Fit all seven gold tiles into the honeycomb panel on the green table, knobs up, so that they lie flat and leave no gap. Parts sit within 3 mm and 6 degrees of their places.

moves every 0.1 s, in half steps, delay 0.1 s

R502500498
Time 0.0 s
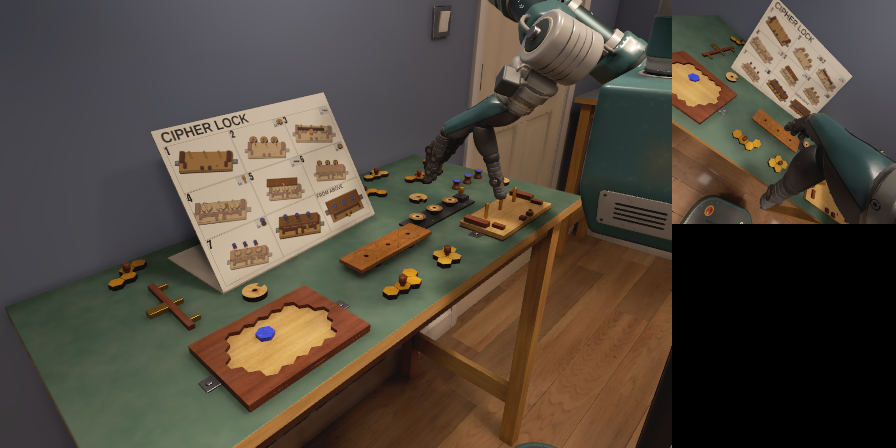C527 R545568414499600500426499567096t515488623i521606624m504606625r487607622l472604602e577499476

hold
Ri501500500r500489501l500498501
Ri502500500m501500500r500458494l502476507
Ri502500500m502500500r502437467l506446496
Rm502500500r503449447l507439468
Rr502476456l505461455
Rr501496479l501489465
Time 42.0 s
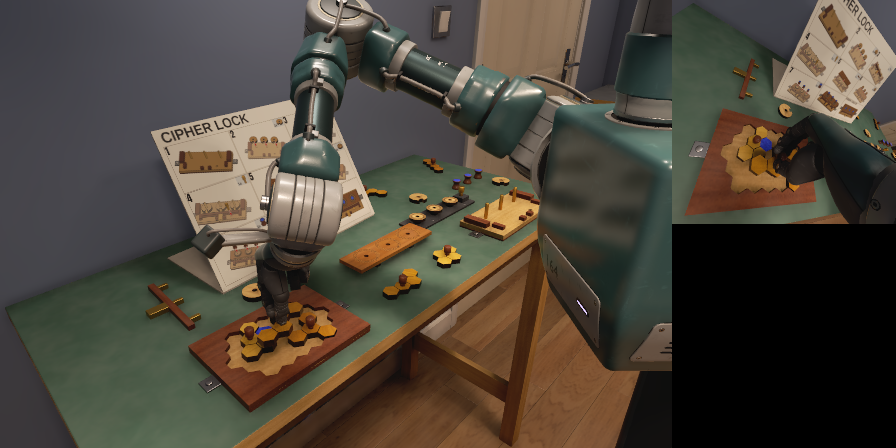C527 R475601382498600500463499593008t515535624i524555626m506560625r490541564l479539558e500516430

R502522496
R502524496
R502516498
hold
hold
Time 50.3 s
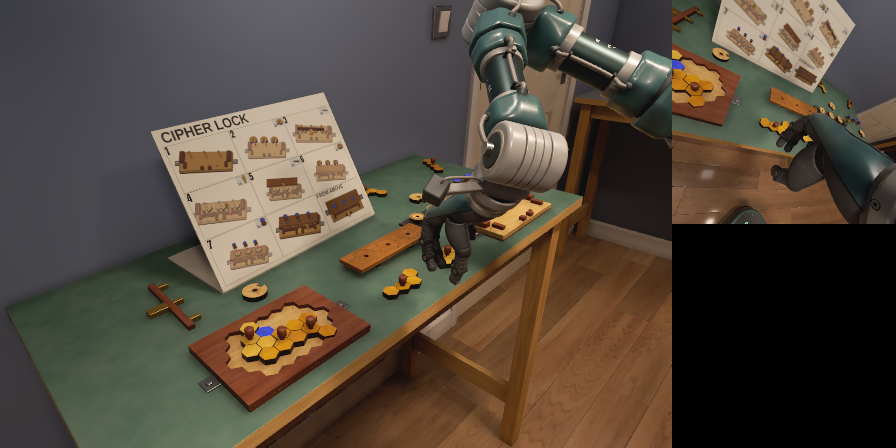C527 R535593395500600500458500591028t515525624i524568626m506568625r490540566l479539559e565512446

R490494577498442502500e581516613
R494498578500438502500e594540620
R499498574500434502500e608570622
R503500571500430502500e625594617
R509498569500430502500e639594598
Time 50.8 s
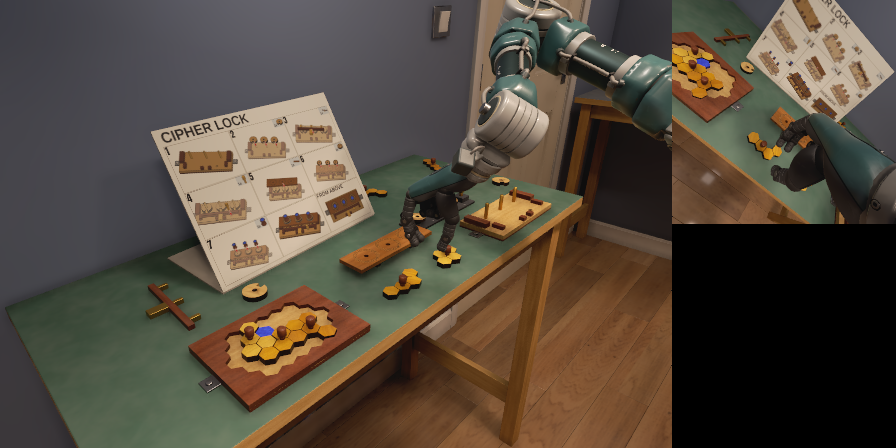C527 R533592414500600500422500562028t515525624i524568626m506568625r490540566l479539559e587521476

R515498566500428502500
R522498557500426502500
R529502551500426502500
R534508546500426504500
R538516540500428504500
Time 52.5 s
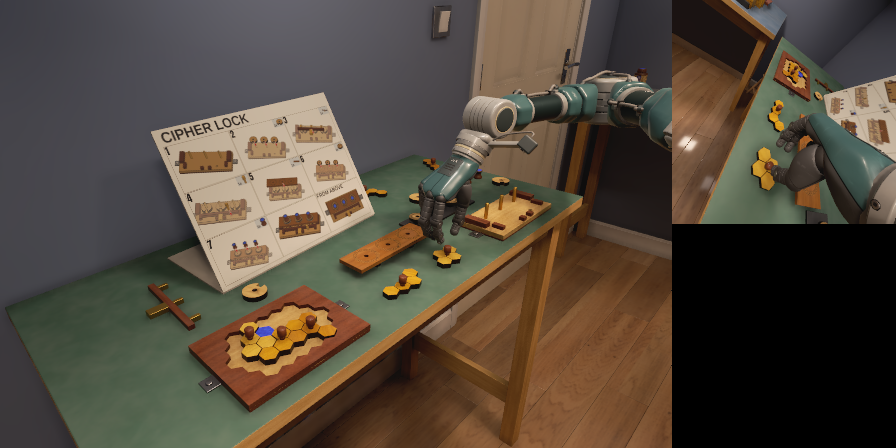C527 R546603442500600500415500447028t515525624i524568626m506568625r490540566l479539559e639556493

R513522507i500494500m500495500
R512530505t500505500i500494500m500494500
R508532503t500504500i500494500m500494500
R504526500t500504500i500494500m500495500e504490500
R502516498t500505500i500494500m500494500
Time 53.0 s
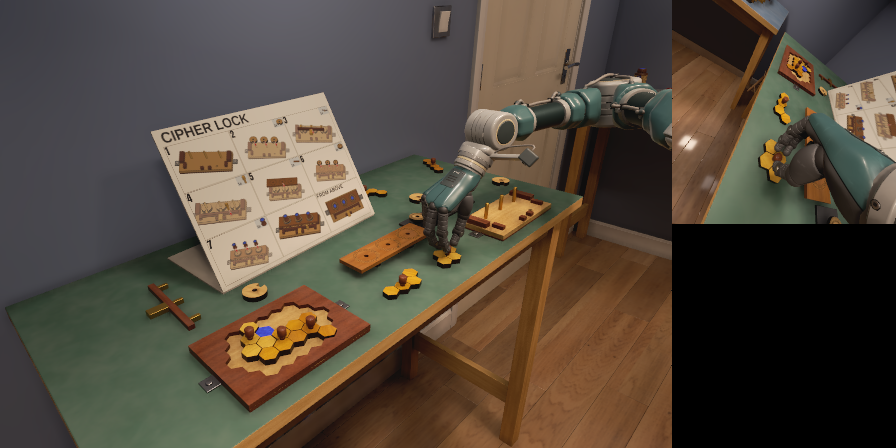C527 R548610444500600500415500447012t515533624i524559626m506560626r490540566l479539559e642557493

R502506498t500505500i500493500m500494500
Rt500502499i499498499m500499499
Rr500500499l500500499
hold
R500500498
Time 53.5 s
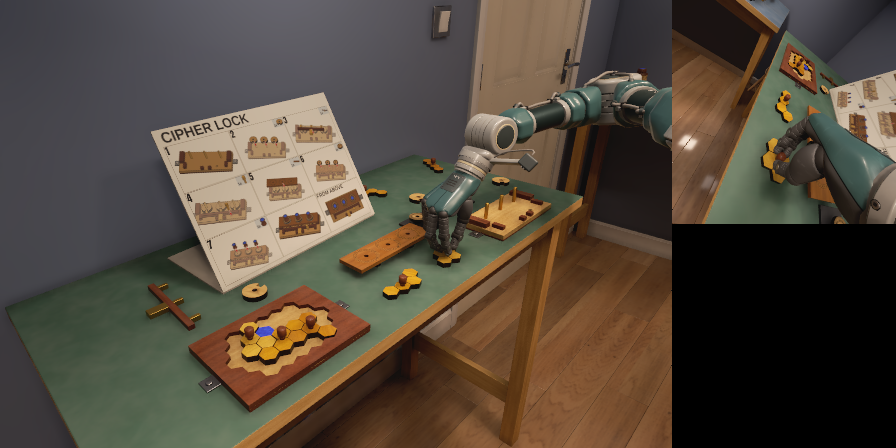C527 R548611444500600500415500447008t515534624i524555626m506558625r490540565l478539559e642556493

R500498496
R502492496
R502482498
R500474498
R500470498
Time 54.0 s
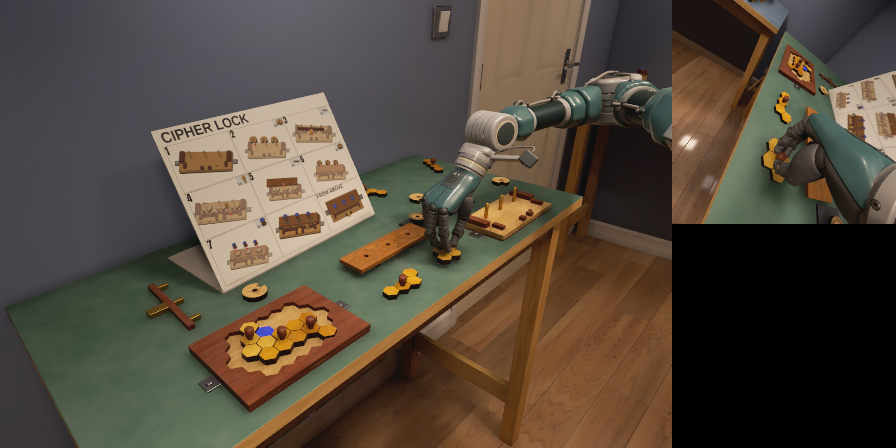C527 R548609444500600500415500447008t515534624i524556625m506558625r490540565l478539558e642556493

R502478496
R502488498
hold
R500498498
hold
hold
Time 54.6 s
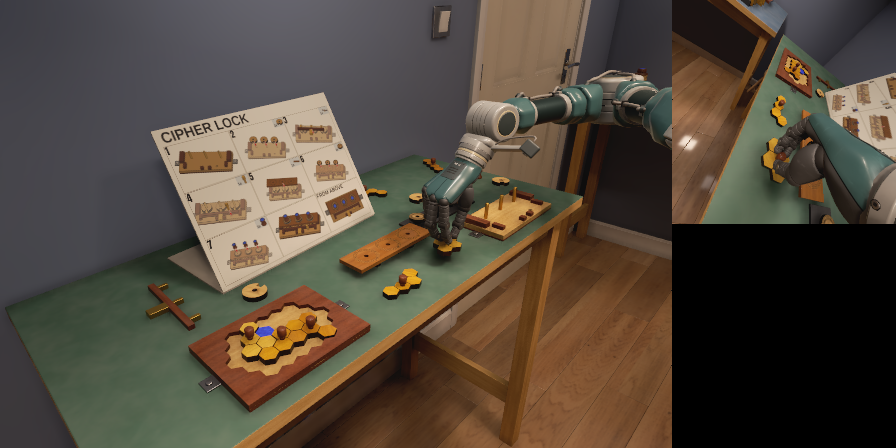C527 R548605444500600500415500447008t515534624i524556625m506558625r490540565l478539558e642556493

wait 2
R500484496
R493466491502504500500
R470450477502512500500
R446446462500518500500
R425456448500526500500
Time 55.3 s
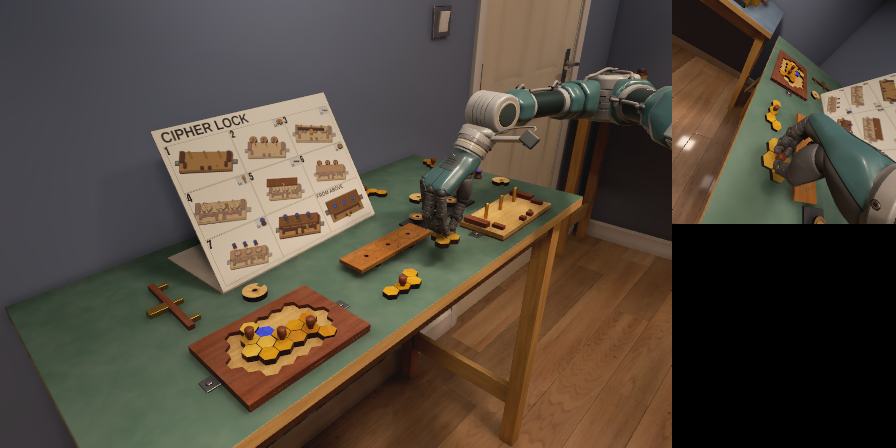C527 R545599442500600500413500450008t515534624i524556625m506558625r490540565l478539558e638553493

R412472439500530500500
R408488436500532500500e378438478
R408496436502532500500
R408498436502534500500
R406500436500534500500
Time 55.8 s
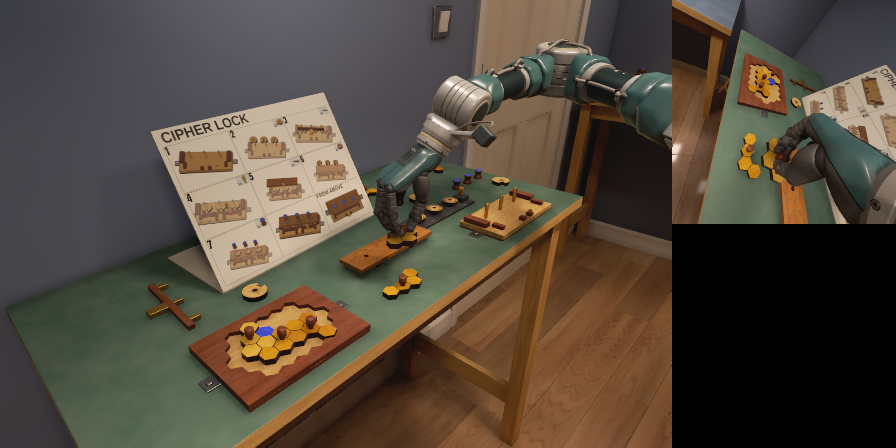C527 R521592426500600501403500475008t515534624i524556625m506558625r490540565l478539558e606538489

R406500438500534502500e388464430
R406498438502532502500
R406498436502532502500
R406502436502534502500
R408506438502534502500e414496399
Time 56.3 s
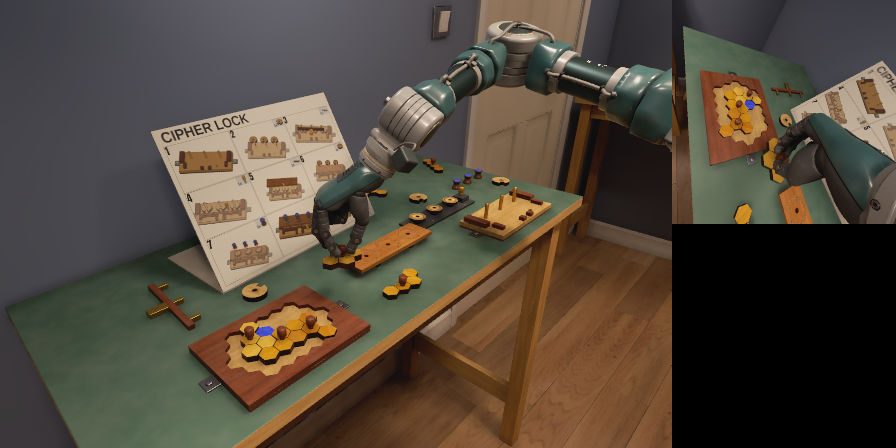C527 R495592409500600501400500506008t515534624i524556625m506558625r490540565l478539558e576529469

R412512441502532500500e424502396
R425520450500526502500e437516407
R442528462500520502500e453524425
R466528478502512502500
R487522491502506502500
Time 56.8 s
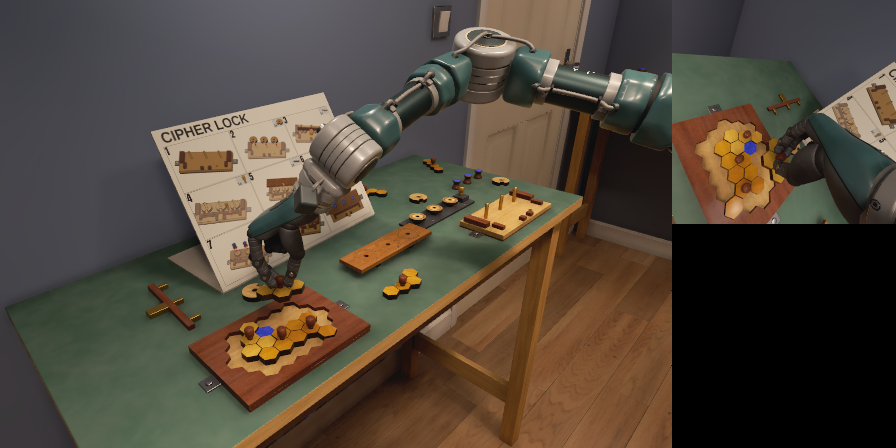C527 R473596394500600501405500531008t515534624i524556625m506558625r490540565l478539558e557531444

R498514498
hold
hold
hold
hold
R506506501
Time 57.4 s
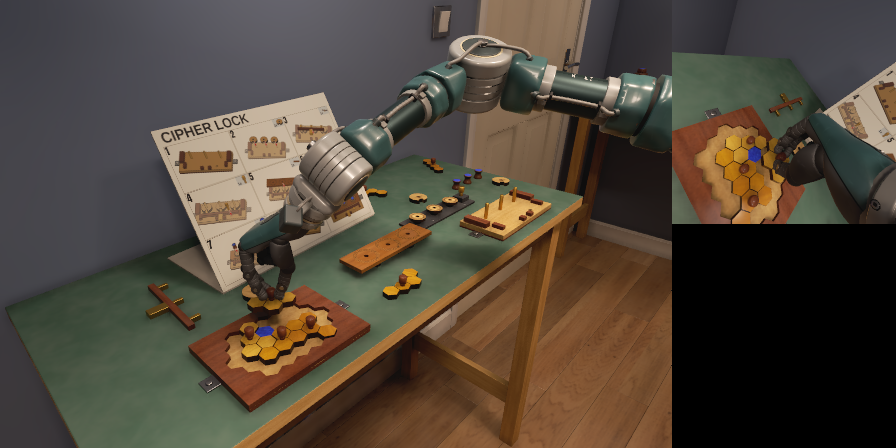C527 R471600393499600501406499534008t515534624i524556625m506558625r490540565l478539558e555533441

R508514503500502498500
R508514505
R506512503
R506516501
R504522500
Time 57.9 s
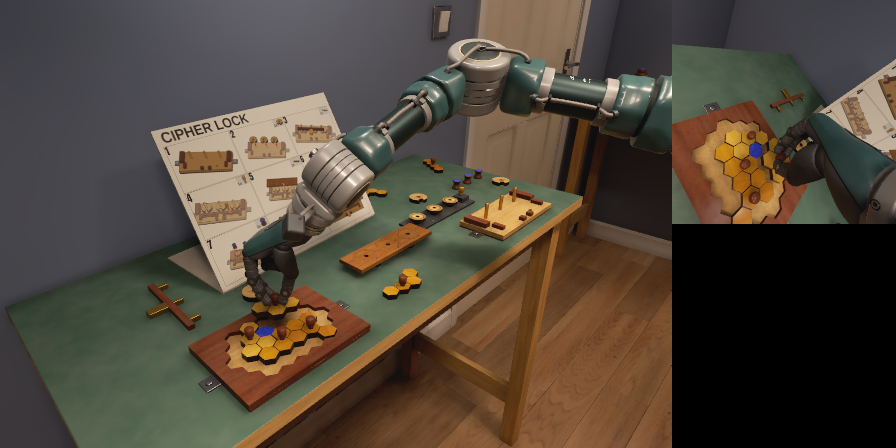C527 R472603394500600501406500535008t515534624i524556625m506558625r490540565l478539558e555534442

R502516500
hold
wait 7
R502500498
R502500498498500498500
R502502498
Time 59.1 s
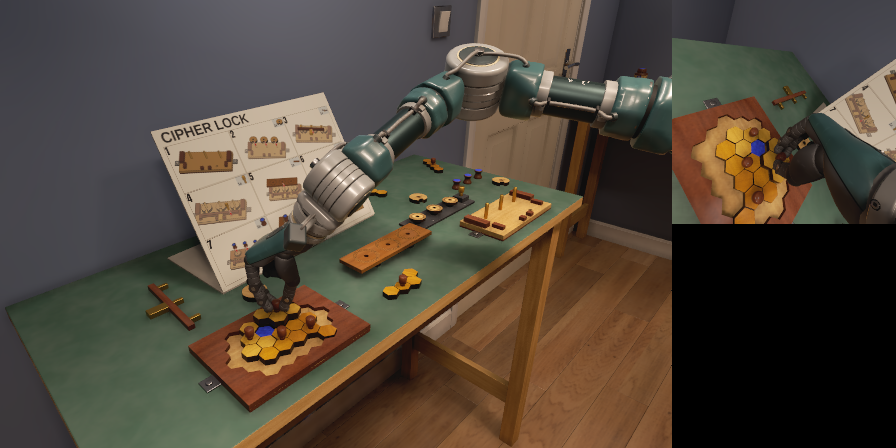C527 R472606394500600501406500535008t515534624i524556625m506558625r490540565l478539558e555536442

R502504498500500500500
hold
R502500496
R502500496500502500500
hold
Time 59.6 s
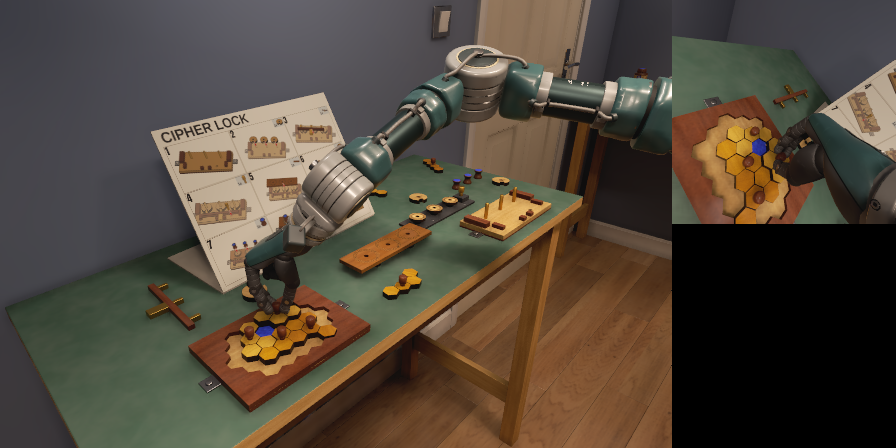C527 R472607394501600501406501535008t515534624i524556625m506558625r490540565l478539558e555537442

R504504496
R504506498
R502508498
R500506498
hold
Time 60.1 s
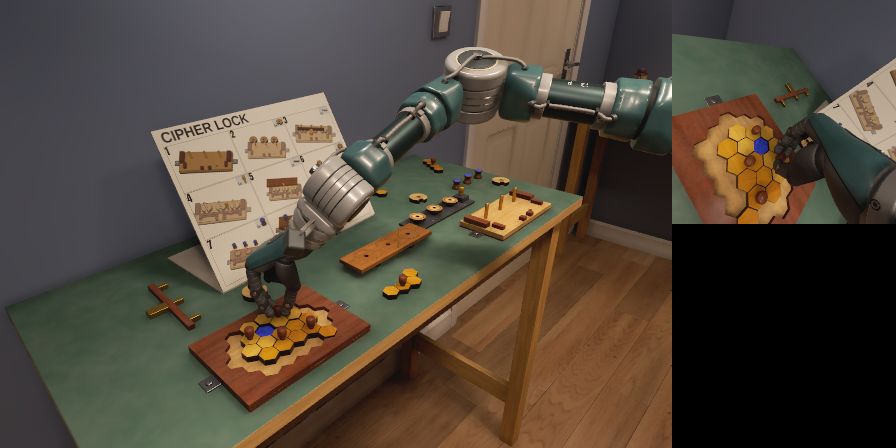C527 R472608394501600501407501536008t515534624i524556625m506558625r490540565l478539558e554538442

R502500498
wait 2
Rt500501500i500499500
Rt500499500i500499500m500499500
Ri500501500m500501500
Rt500498500i500502500m500502500
Rt500498500i500503500m500503500
Rt500497500i500504500m500504500
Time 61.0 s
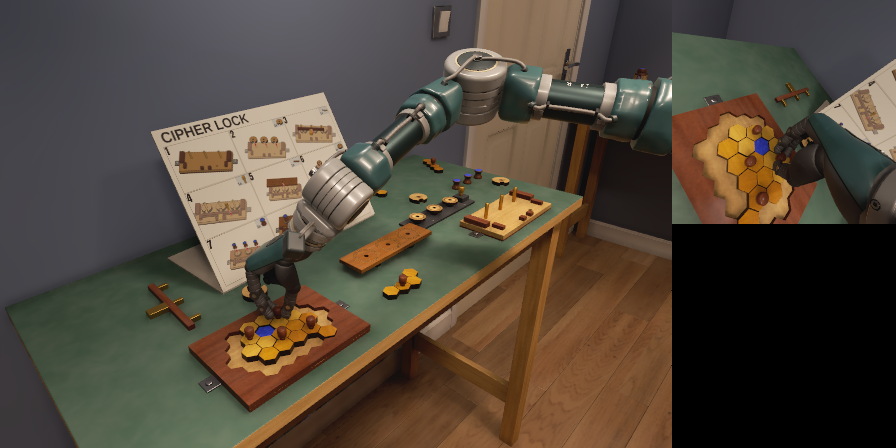C527 R472609394501600501407501535010t515533624i524556626m506559625r490540565l478539558e554538442

Rt500492500i500511500m500508500
Rt500494500m500507500r500500501l500500501
Rm500505500
hold
hold
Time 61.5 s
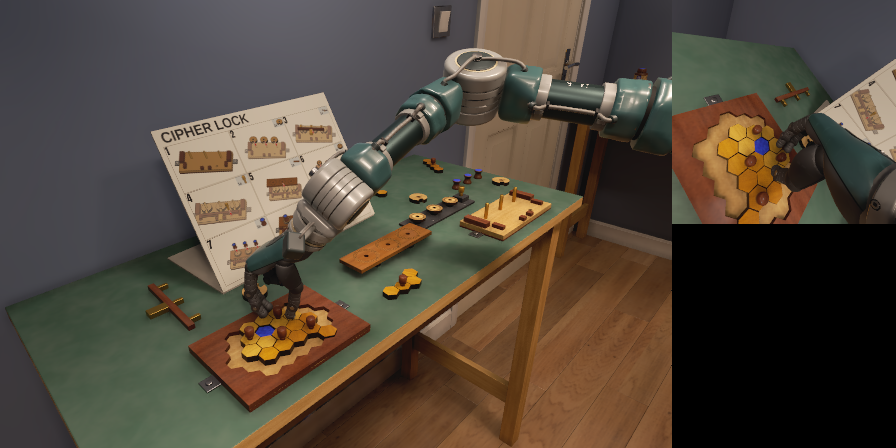C527 R472609394501600501407501535027t514525624i524568626m506567625r490540566l478539559e554538442

Rl501500500
R502490498e498494496
R502474498e502482498
R507450509500502502500
R517430530500506500500
R532428558500510500500
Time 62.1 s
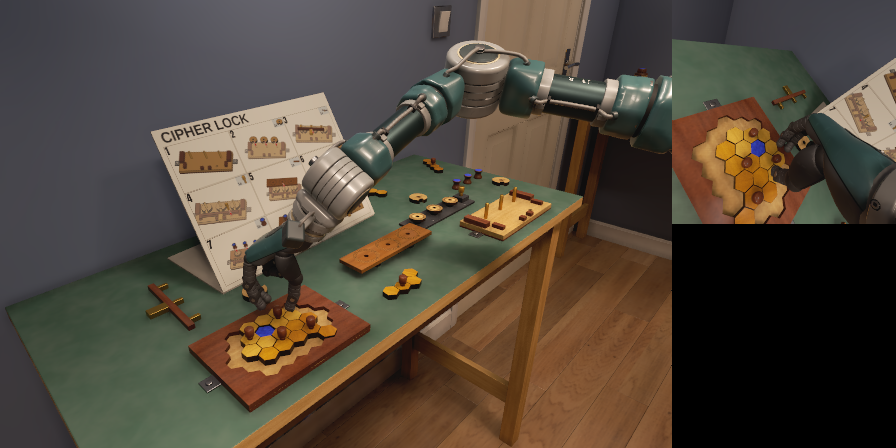C527 R473604394501600501407500536028t514525624i524568626m506568625r490540566l479539559e555534443

R548446583500514500500
R556470600500518500500e554480578
R560486605500518500500e560490578
R562494605500518498500e563500575
R564498605500518498500e569506573
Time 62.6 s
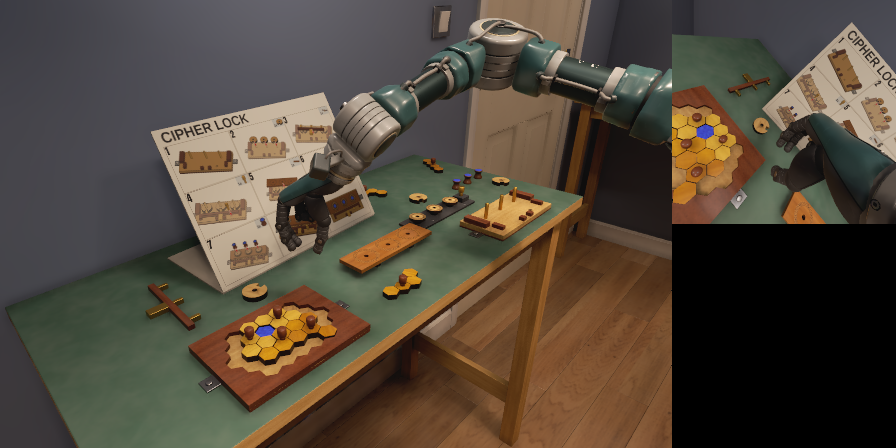C527 R485592418500600500412500548028t514525624i524568626m506568625r490540566l479539559e569528462

R564498605500520500500e572510568
R564500603500518500500e576514564
R564500603500518498500
R564498603500518498500
R564500603502520498500
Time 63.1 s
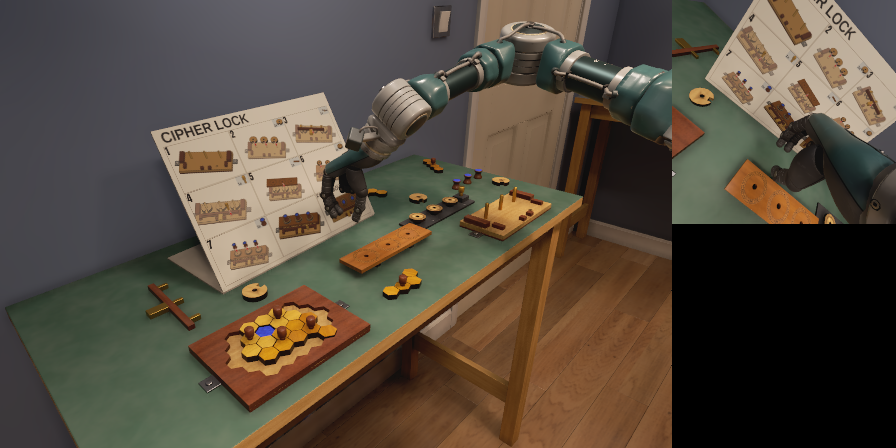C527 R502591447500600500422500563028t514525624i524568626m506568625r490540566l479539559e589531480

R562500603502520500500
R562498603500518500500
R562498605500518500500
R562500605502518500500
R560500605502518500500
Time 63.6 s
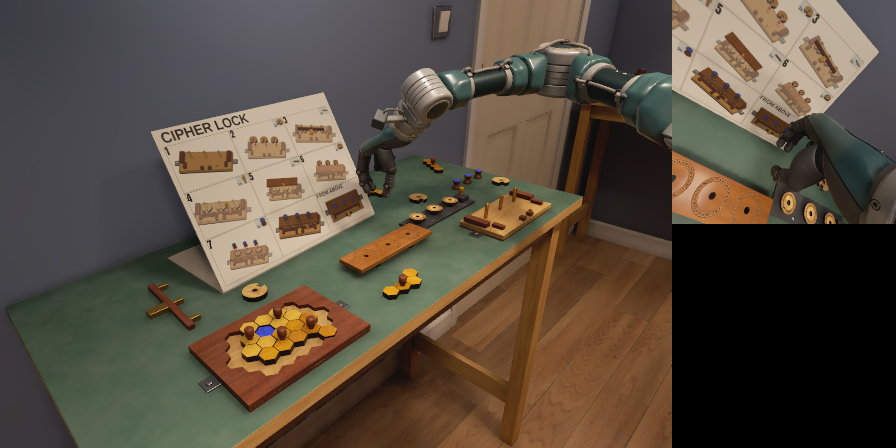C527 R519592476500600500434501576028t514525624i524568626m506568625r490540566l479539559e613541491

R558498604502520500500
R558498606500520500500
R557498608500518500500
R557500610502518500500
R553500610502518500500
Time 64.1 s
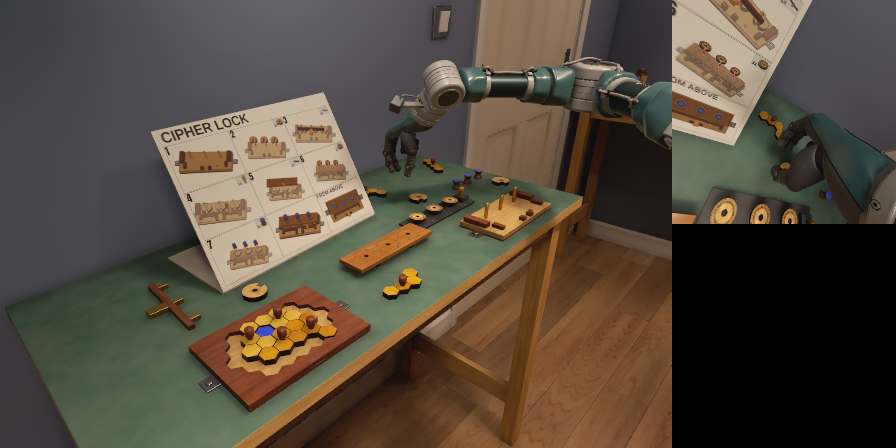C527 R534592505500600499449501586028t514525624i524568626m506568625r490540566l479539559e632550494

R551498610502518500500
R551498612502518500500e519526496
R549498613502518500500e506522499
R545498613502518500500
R545500613502518500500
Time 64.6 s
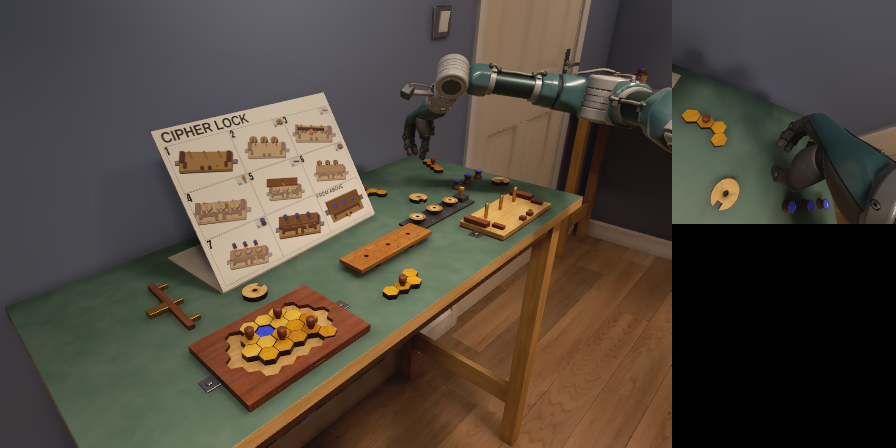C527 R549592536500600499464501593028t514525624i524568626m506568625r490540566l479539559e639556493

R543504613502518500500
R541512615502518500500
R534524602502516500500
R524536579502512500500
R517536552502508500500
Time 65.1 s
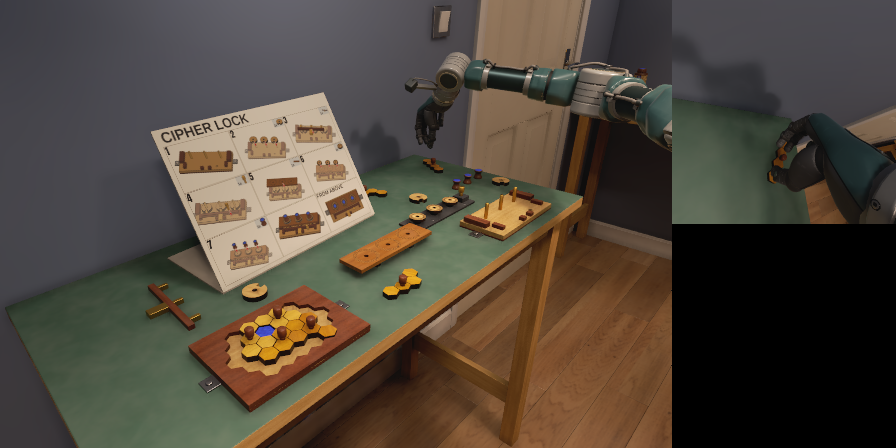C527 R560595567500600499479501598028t514525624i524568626m506568625r490540566l479539559e634552494

R510528525504506500500
R504518504
R500508496
hold
R502500496
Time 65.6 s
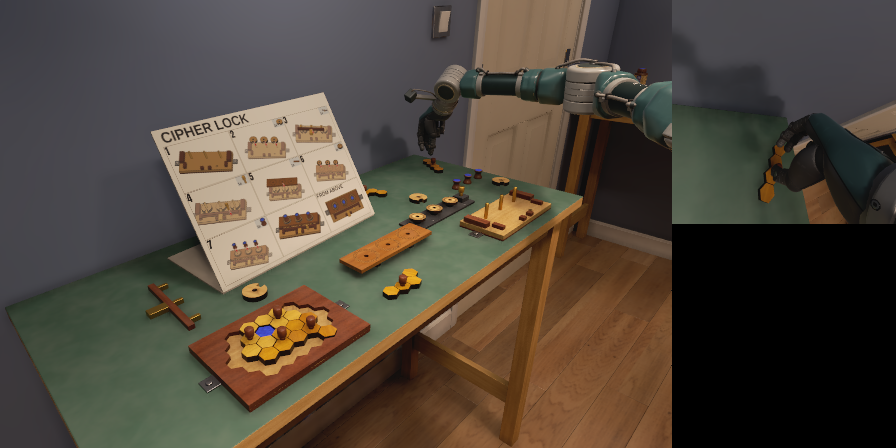C527 R562602575500600500484500599028t514525624i524568626m506568625r490540566l479539559e630550494

hold
hold
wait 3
R501496492
hold
R503496494
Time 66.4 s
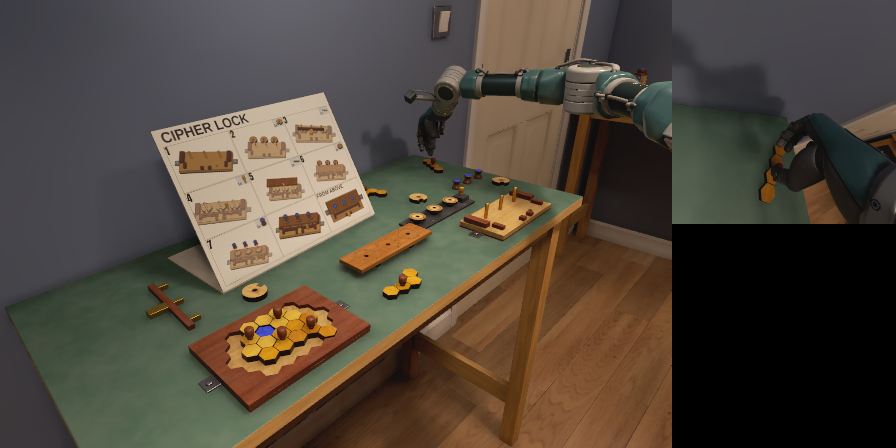C527 R561603574500600500484500599028t514525624i524568626m506568625r490540566l479539559e630550494

hold
hold
R513504495
R523510494
R527518495
R523522494
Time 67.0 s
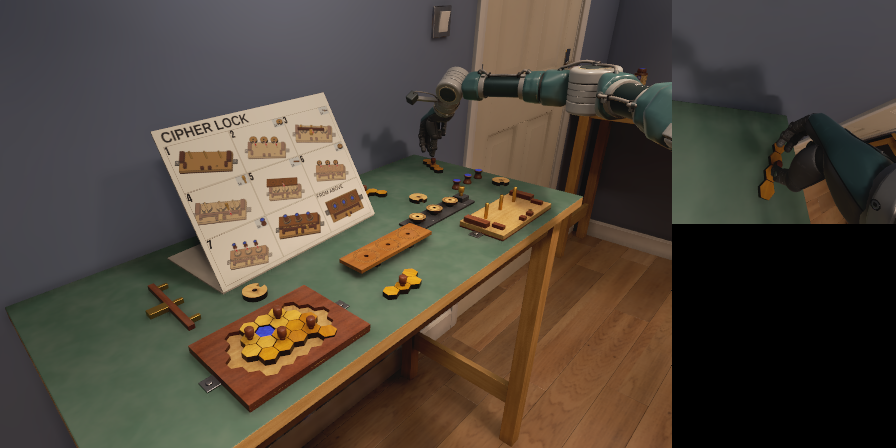C527 R563604574500600500484500599028t514525624i524568626m506568625r490540566l479539559e632551494

R515522493
R509520495
R504512496498500500500
R502506496
hold
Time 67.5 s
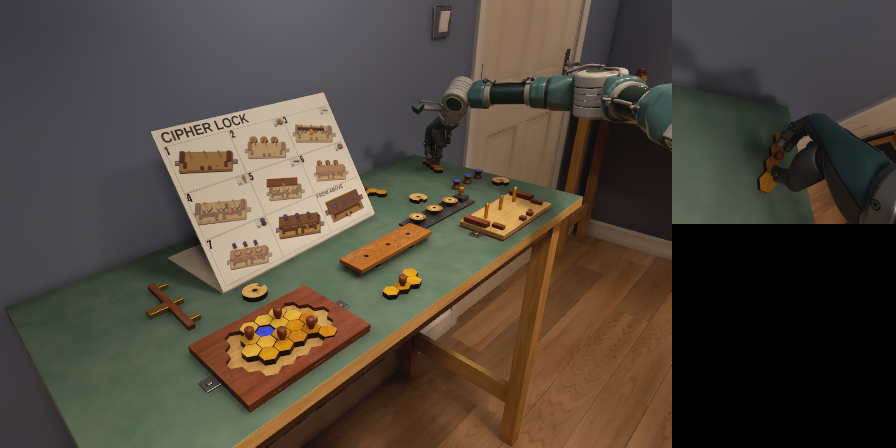C527 R567610574500600500484500599028t514525624i524568626m506568625r490540566l479539559e635552494

hold
hold
Rt501505500i500494500m500495500
hold
Rt500505500i500494500m500495500
Rt500504500i500494500m500495500
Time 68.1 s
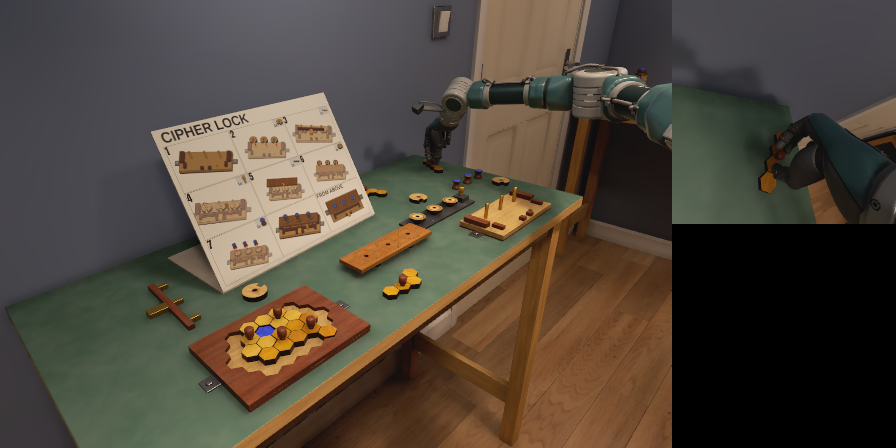C527 R566610574500600500484501599021t515528624i524564626m506565625r490540566l479539559e634552494

Rt500504500i500494500m500495500
Rt500504500i500494500m500495500
Rt500504500i500493499m500495500
Rt499500500m500495500
Rt500499500i500499500m500495500
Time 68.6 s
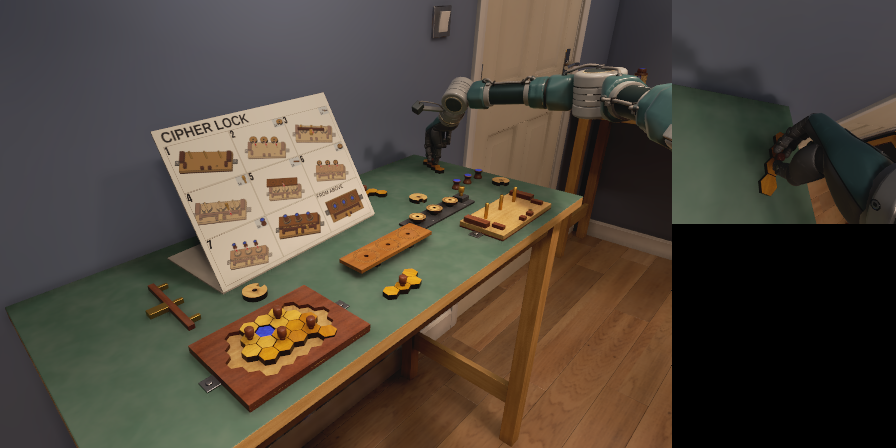C527 R566610574500600500484501599008t515533625i524555626m506557625r490540566l479539559e634552494

Rt501503499i499498499m500500499
R500494496r500500499l500500499
R500486496
R502478496r500500498
R502470496
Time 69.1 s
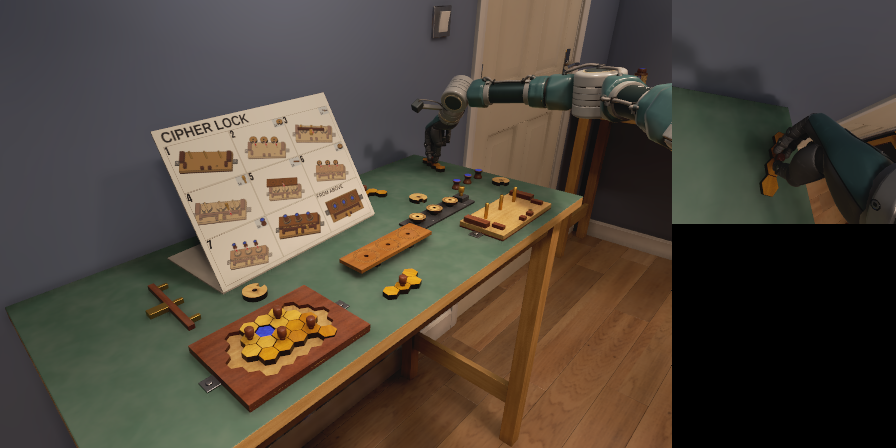C527 R566608574500600500484501599008t515533624i524555626m506556625r491540565l479539559e634552494

R502472496
R502482496
R502490496
hold
hold
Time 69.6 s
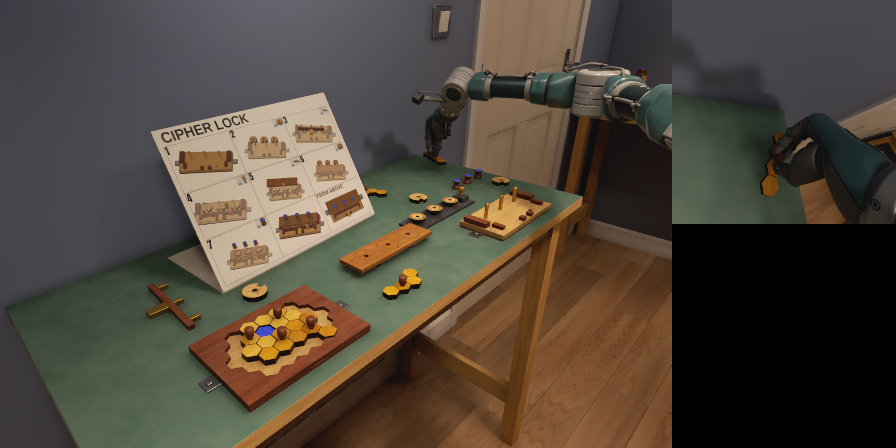C527 R566604574500600499484501599008t515533624i524555626m506557625r491540564l479539558e635552493

hold
R501482492502498500500
R496464483500496500500
R485450454500488500500
R471448425500480500500
R462458402500472502500e526522497
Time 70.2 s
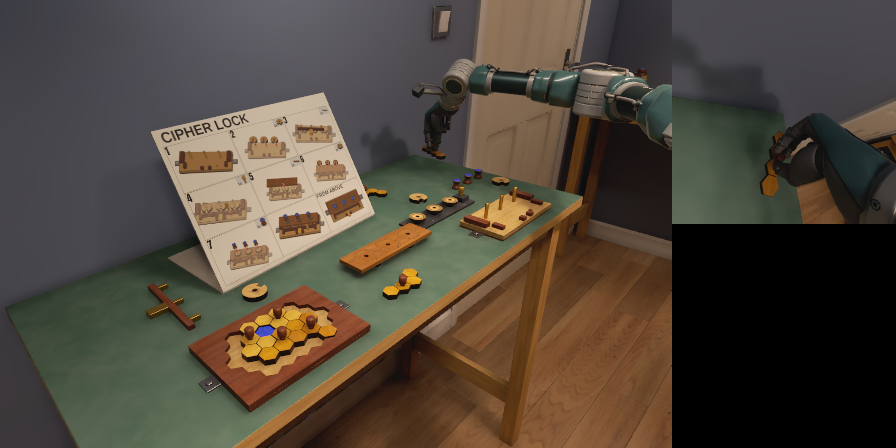C527 R564597569500600500479500598008t515533624i524555626m506557625r491540564l479539558e637553493

R457476389498468502500
R453490385498468500500
R453496385498468500500
R454500383498468500500
R454500383498466500500
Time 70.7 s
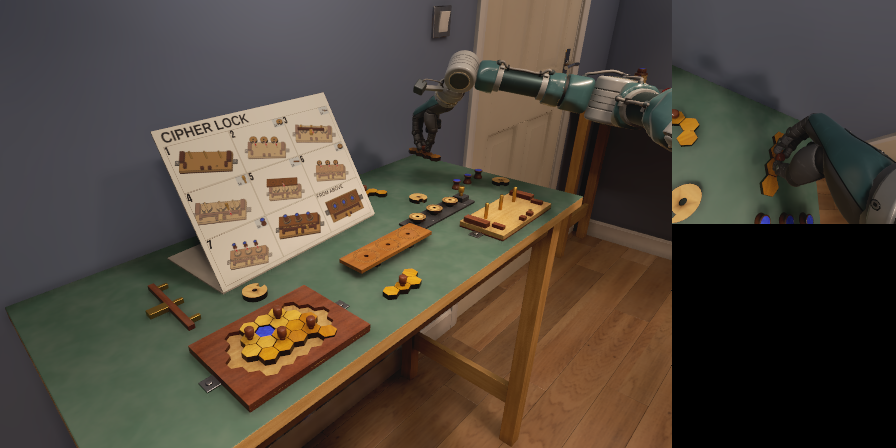C527 R553591542500600500454500589008t515533624i524555626m506557625r491540564l479539558e644557492

R453498385498466500500e490500501
R453498385498468502500e482498502
R453500385498468502500e478490504
R455500385498468500500e474484503
R455498385498468500500
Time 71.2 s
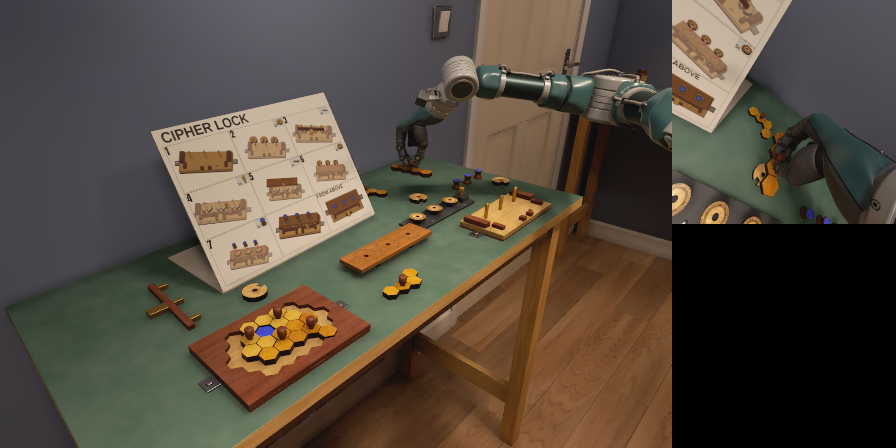C527 R539591511500600500429500571008t515533624i524555626m506557625r491540564l479539558e641556493

R455496387498468500500
R457500387498466500500
R455498387498466502500
R455498387498468502500
R455498387498468500500
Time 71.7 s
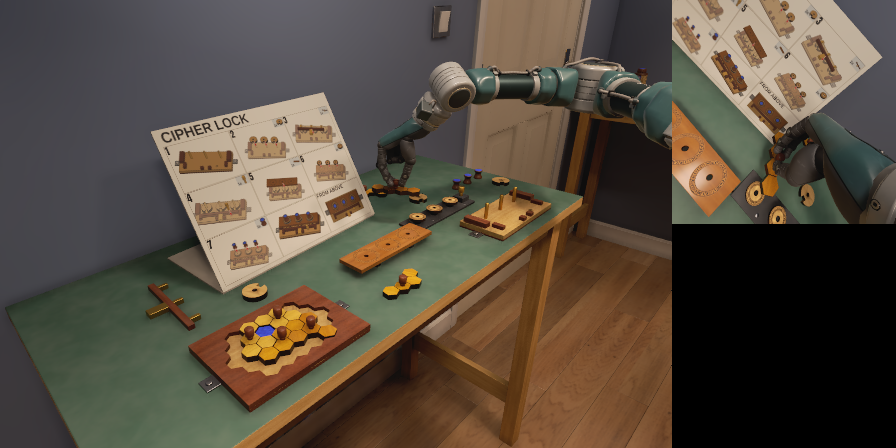C527 R526591481500600499411501545008t515533624i524555626m506557625r491540564l479539558e629549494

R455498387498468500500e433466489
R455498387500468500500e427462485
R457496389500468502500e426462478
R457498389498468502500
R455496389498470500500
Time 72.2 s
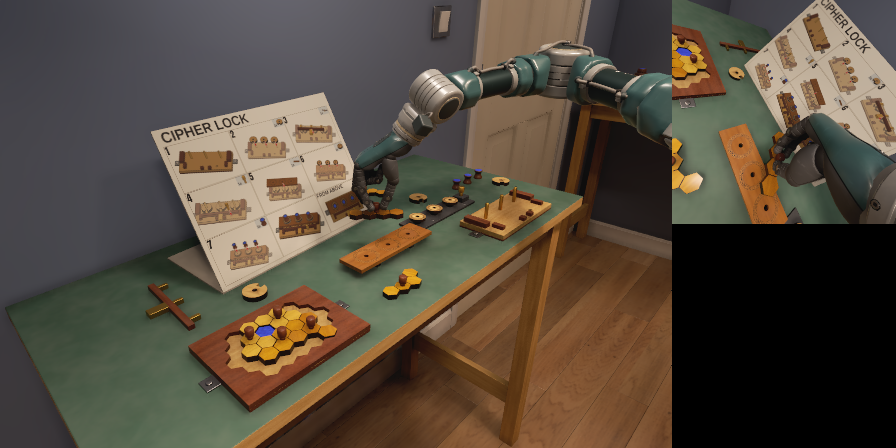C527 R513591450501600499401501517008t515533624i524555626m506557625r491540564l479539558e609539490

R455498387500468500500
R453498387500468502500
R455498389498468502500e421480450
R455498389498468500500e421482444
R455498389500468500500e422490438
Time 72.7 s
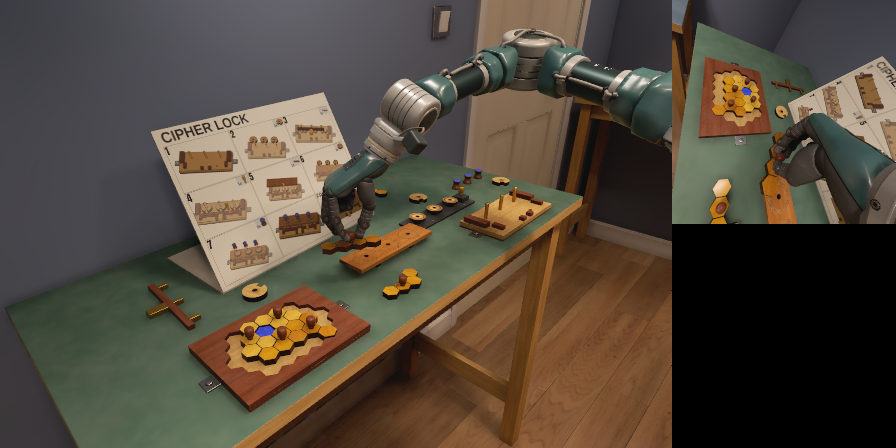C527 R500591420502600499401502487008t515533624i524555626m506557625r491540564l479539558e587532479

R455498389500468502500e426496434
R453498389500468502500e429500428
R453504389500470502500e429512422
R457512393500470502500e436520421
R463524408498474502500e447524428
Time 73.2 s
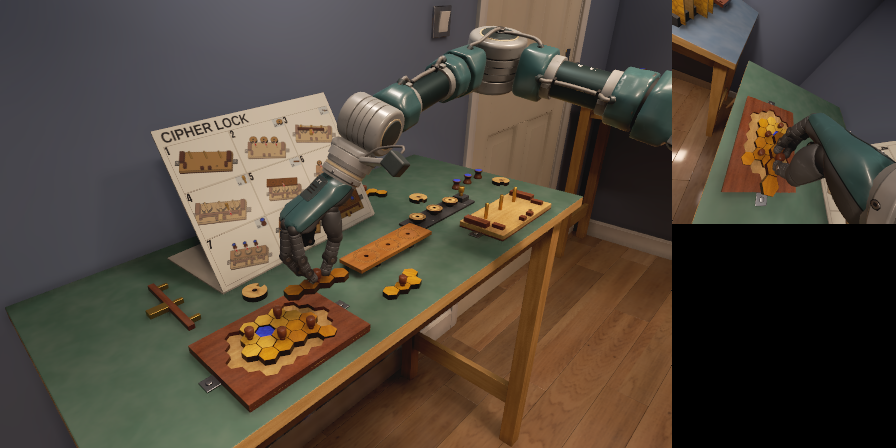C527 R487592390503600499409502458008t515533624i524555626m506557625r491540564l479539558e566531460

R471530429498480502500
R484530458500488500500
R496526481
R501516494
R502506498500500502500
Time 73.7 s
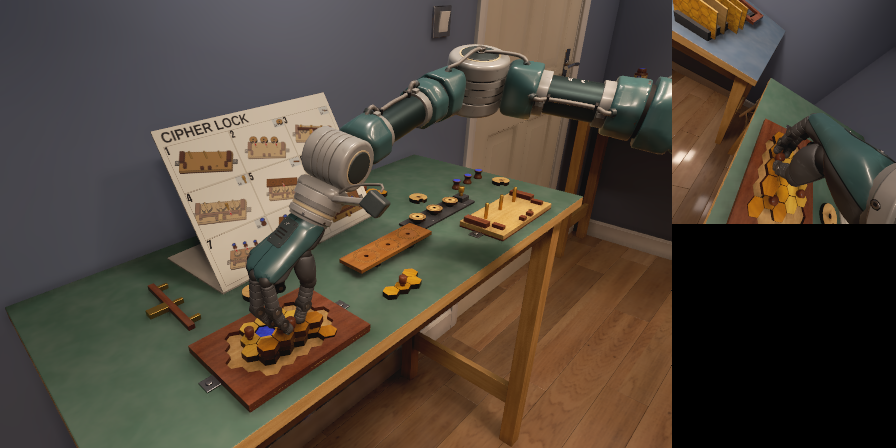C527 R480599373503600499417502444008t515533624i524555626m506557625r491540564l479539558e557537446

hold
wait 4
R502500500
hold
hold
hold
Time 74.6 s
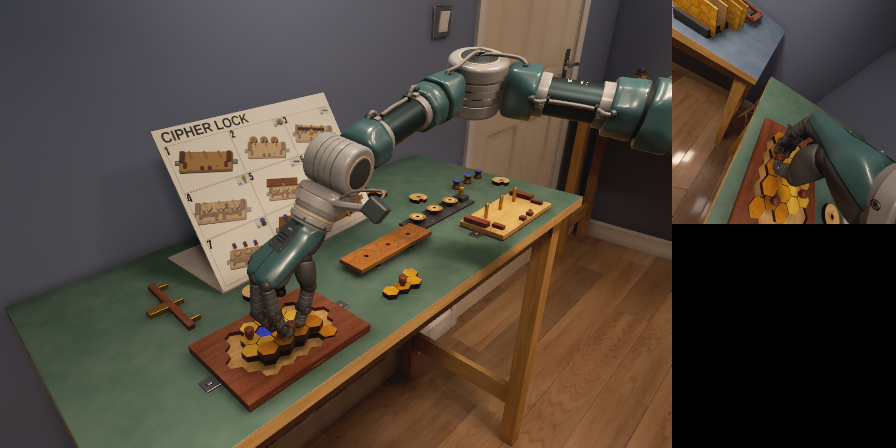C527 R480600374502600499417502444008t515533624i524555626m506557625r491540564l479539558e557537447

R502508502500500498500
R504518504
R504524502
R502524498
R502516498
R502506498500500500500
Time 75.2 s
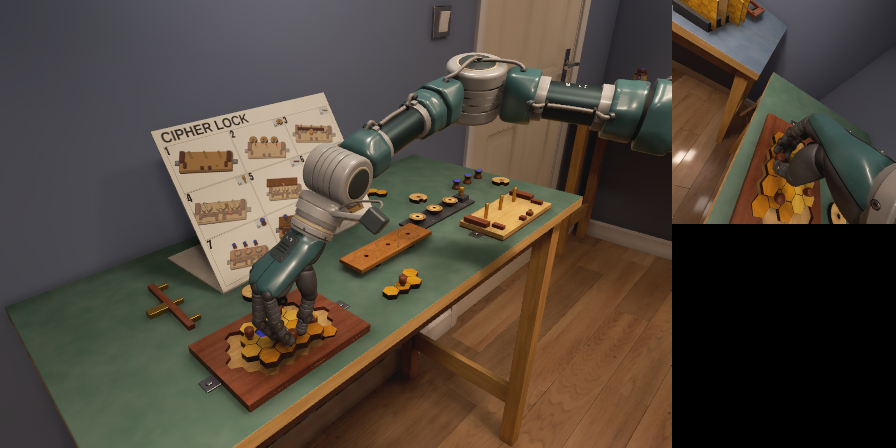C527 R480605374504600499417502444008t515533624i524555626m506557625r491540564l479539558e556540447

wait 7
R502500496
hold
R502502496
R502504498
hold
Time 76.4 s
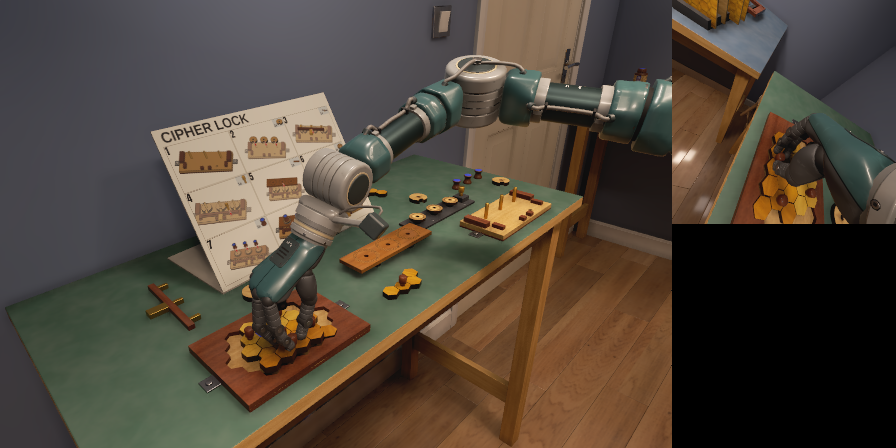C527 R480606374504600499417502444008t515533624i524555626m506557625r491540564l479539558e556541447

hold
R502500498
R502502498
R502504498
R502506498
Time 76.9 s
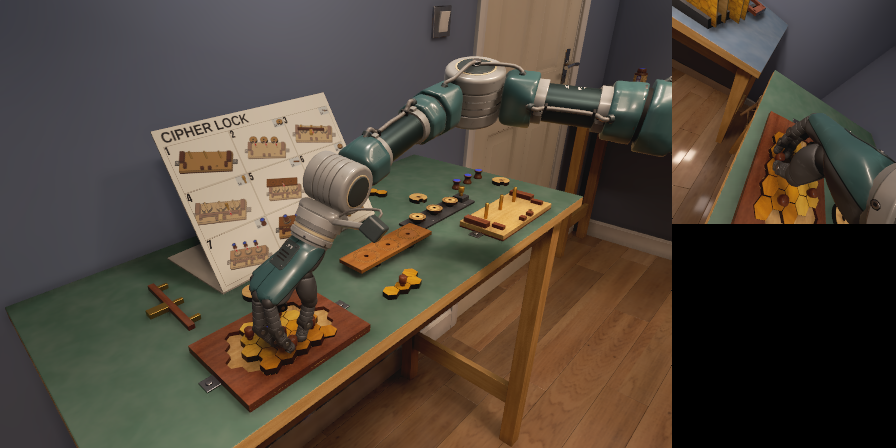C527 R480607374504600499417502444008t515533624i524555626m506557625r491540564l479539558e556541447

R502506498
R502506498
hold
hold
hold
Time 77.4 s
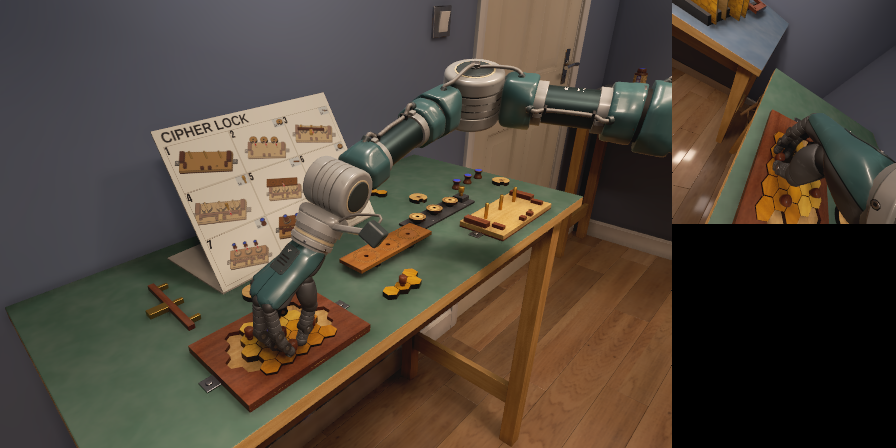C527 R480609374504600499417502444008t515533624i524555626m506557625r491540564l479539558e556542447

Rt500502500i500499500
Rt500499500i500499500
Ri500501500m500501500
Rt500498500i500502500m500502500
Rt500498500i500503500m500503500
